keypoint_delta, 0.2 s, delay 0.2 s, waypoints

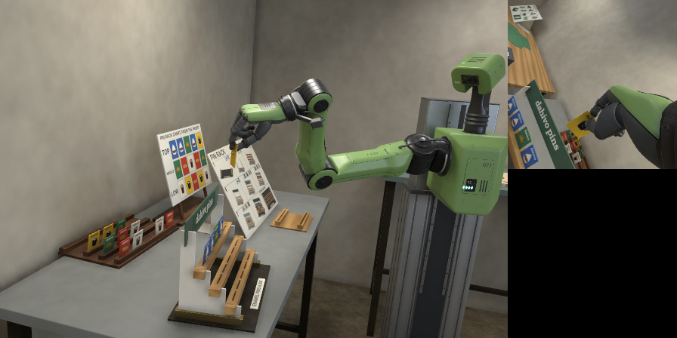R -26 199 1058, -49 86 16, -84 -41 -36, 0, tips 21 49 121, 21 60 125, 5 35 76, -9 33 67. Base. Camera 552, 2 23 97, 100 -7 0

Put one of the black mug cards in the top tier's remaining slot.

R497501499503500502502501502t501506497i500492497m500499501r500499499 B500500499
